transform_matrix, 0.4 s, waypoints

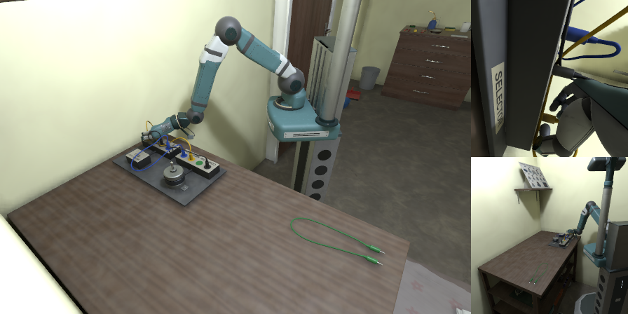R 696 98 64, 80 -40 -45, 52 83 20, 16, tips 17 25 106, 17 68 107, 7 44 75. Base. Camera 327 1087 667, -2 -80 -60, -100 3 -2
matrix: -0.294 0.522 0.801 0.696 0.395 0.829 -0.396 0.098 -0.870 0.200 -0.450 0.064; gripper: 0.016; thumb: 0.017 0.025 0.106; index: 0.017 0.068 0.107; middle: 0.007 0.044 0.075
base: 0.000 0.000 0.000

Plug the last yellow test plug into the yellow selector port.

matrix: -0.299 0.514 0.804 0.685 0.392 0.834 -0.388 0.103 -0.870 0.199 -0.451 0.077; gripper: 0.015; thumb: 0.017 0.026 0.106
